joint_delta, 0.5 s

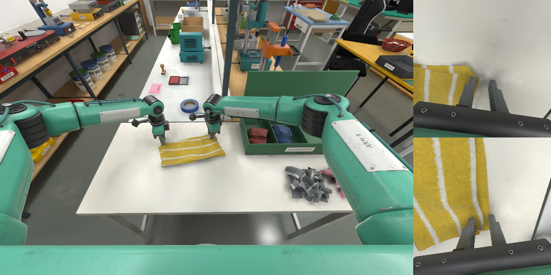R joints 82 13 -105 71 -96 68 -46, 684 -23 20, 10 3 -99, 96 28 10, 24. L joints 83 35 -105 82 89 -72 -33, 649 219 18, -5 -1 -100, 98 17 -5, 25. Torso joints 691. Base. Head 0 49. Camera 135 1 629, 66 0 -75, 0 -100 0

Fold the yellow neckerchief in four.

R496498499495499497498500 L496499500499498503500500 B500500500
